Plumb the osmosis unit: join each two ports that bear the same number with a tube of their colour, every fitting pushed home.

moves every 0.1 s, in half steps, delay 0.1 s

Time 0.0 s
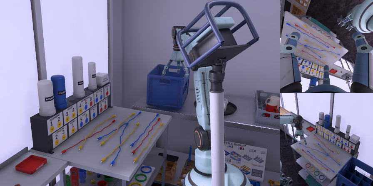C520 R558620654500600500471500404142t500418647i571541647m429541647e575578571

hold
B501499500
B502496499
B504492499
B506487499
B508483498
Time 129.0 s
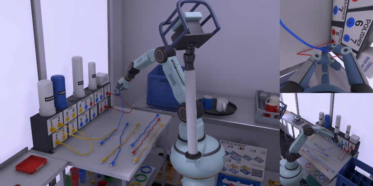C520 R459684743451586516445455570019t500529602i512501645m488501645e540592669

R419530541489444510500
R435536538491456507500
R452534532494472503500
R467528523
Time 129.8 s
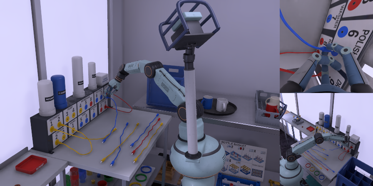C520 R440693754446583488423456546019t500529602i512501645m488501645e525623693

hold
R497500505500500502500
R491502507
R487504508
R487504508
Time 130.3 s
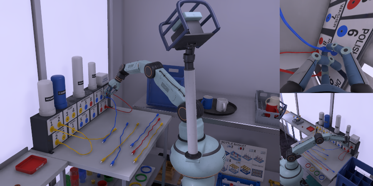C520 R439693754445583489423455546019t500529602i512501645m488501645e524624693

R489504508500498502500
R491508505
R493508505
R491504505
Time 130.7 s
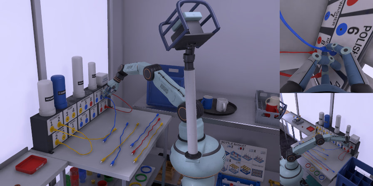C520 R436695756444582488423455545019t500529602i512501645m488501645e523628695

R492502503
R494500503
hold
hold
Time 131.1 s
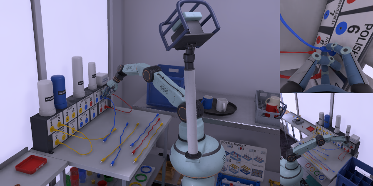C520 R435695757444582488423455545019t500529602i512500645m488500645e522631696

R498500500
hold
hold
hold
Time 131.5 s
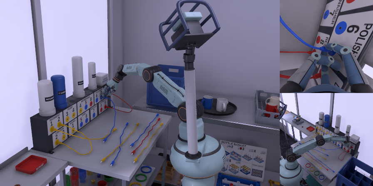C520 R435695757444582488423455545019t500529602i512500645m488499645e522631696

R490500502506502497500
R482500503513502494500
R482500501525500492500
R486500500533500489500
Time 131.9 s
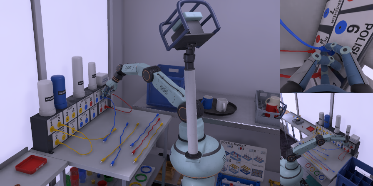C520 R434695757446584492423454544019t500529602i512497644m488497644e521631695

R491500497536500486500
R491500497535500489500
R493502497521500493500
R494502499
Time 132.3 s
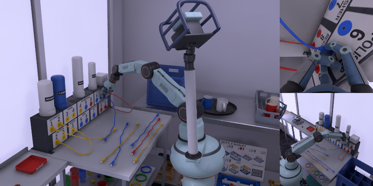C520 R433695757454588513418452532020t500529602i512497644m488496644e519622687

hold
R496502503502500500500
hold
hold
